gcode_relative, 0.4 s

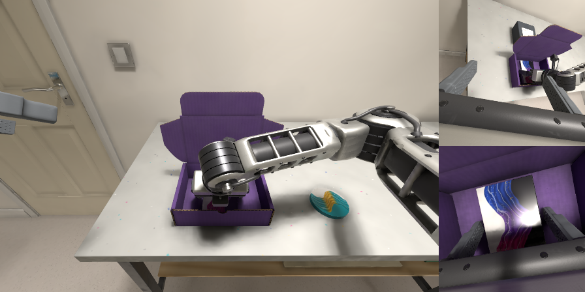R 410 -77 21, 43 -9 -90, -20 -98 0, 100. L 368 196 288, 59 -54 -61, -46 -84 30, 110. Base. Head -11 36. Camera 126 -18 386, 80 -16 -58, -20 -98 0

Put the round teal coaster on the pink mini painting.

T1 G91 G1 X-2.1 Y-1.4 Z19.1
